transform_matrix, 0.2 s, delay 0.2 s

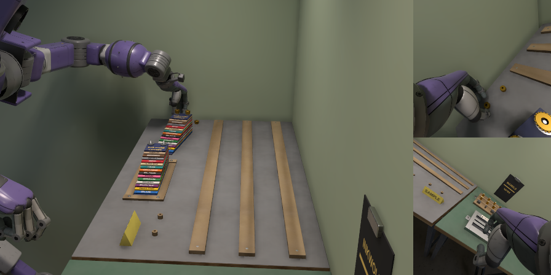R 348 -432 123, 0 0 -100, 100 0 0, 16, tips 17 25 107, 17 69 108, 6 44 74, -10 40 66. L 483 533 32, 0 0 -100, -34 -94 0, 26, tips 15 -26 124, 24 -67 125, 6 -68 125, -10 -40 66. Base. Camera 706 -1086 558, -7 93 -35, 100 8 0
right matrix: 0.003 1.000 0.002 0.348 1.000 -0.003 -0.004 -0.432 -0.004 0.002 -1.000 0.123; gripper: 0.016; thumb: 0.017 0.025 0.107; index: 0.017 0.069 0.108; middle: 0.006 0.044 0.074; ring: -0.010 0.040 0.066
left matrix: 0.940 -0.341 0.002 0.483 -0.341 -0.940 0.000 0.533 0.002 0.000 -1.000 0.032; gripper: 0.026; thumb: 0.015 -0.026 0.124; index: 0.024 -0.067 0.125; middle: 0.006 -0.068 0.125; ring: -0.010 -0.040 0.066
base: 0.000 0.000 0.000

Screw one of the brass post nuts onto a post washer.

right matrix: 0.003 1.000 0.001 0.348 1.000 -0.003 -0.004 -0.431 -0.004 0.001 -1.000 0.123; index: 0.017 0.068 0.108
left matrix: 0.940 -0.341 0.002 0.484 -0.341 -0.940 0.000 0.535 0.002 0.000 -1.000 0.018; index: 0.024 -0.066 0.125
